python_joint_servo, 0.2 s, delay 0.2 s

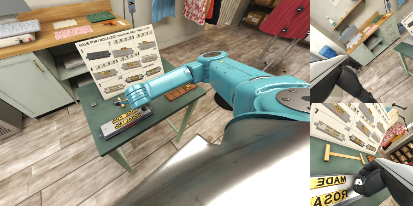R joints 72 43 -90 123 36 -109 126, 427 -222 44, 1 0 -100, 66 -75 0, 18, tips 15 30 124, 23 62 125, 6 64 125. L joints 104 56 -51 94 75 -105 30, 504 353 419, 0 0 -100, -100 0 0, 96, tips 15 12 123, 21 -106 124, 4 -106 125. Torso joints 330. Base. Head -38 52. Camera 120 -46 519, 49 -38 -79, -61 -79 0
right.servo_j([1.253, 0.748, -1.572, 2.155, 0.635, -1.907, 2.202])
right.gripper.move(0.018)
right.move_thumb(0.015, 0.030, 0.124)
right.move_index(0.023, 0.062, 0.125)
right.move_middle(0.006, 0.064, 0.125)
left.servo_j([1.818, 0.982, -0.882, 1.638, 1.305, -1.836, 0.525])
left.gripper.move(0.096)
left.move_thumb(0.015, 0.012, 0.123)
left.move_index(0.021, -0.106, 0.124)
left.move_middle(0.004, -0.106, 0.125)
torso.move(0.330)
base.move(0.000, 0.000, 0.000)
head.move(-0.660, 0.906)

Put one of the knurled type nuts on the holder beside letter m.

right.servo_j([1.255, 0.757, -1.577, 2.163, 0.624, -1.890, 2.171])
right.gripper.move(0.003)
right.move_thumb(0.017, 0.038, 0.122)
right.move_index(0.023, 0.058, 0.124)
right.move_middle(0.006, 0.060, 0.124)
head.move(-0.658, 0.905)
